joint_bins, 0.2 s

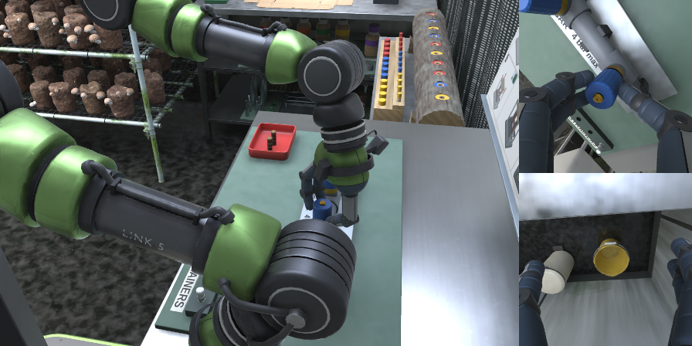R joints 5 45 32 -3 -116 -5, 625 -271 88, 0 0 -100, 100 0 0, 126, tips 0 -75 146, 12 74 147, -12 74 147. L joints -16 44 40 12 -65 146, 681 50 117, -22 22 -95, 65 -69 -31, 24, tips 0 21 145, 12 -20 147, -12 -20 146. Torso joints 829. Base. Camera 728 -549 617, -20 79 -58, 98 21 -4

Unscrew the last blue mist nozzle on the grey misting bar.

128 128 128 128 128 128 255 128 128 128 128 128 128 128 128 128 128 128 128 143 115 79 59 128 130 128 128 126 128 128 126 128 128 128 128 128
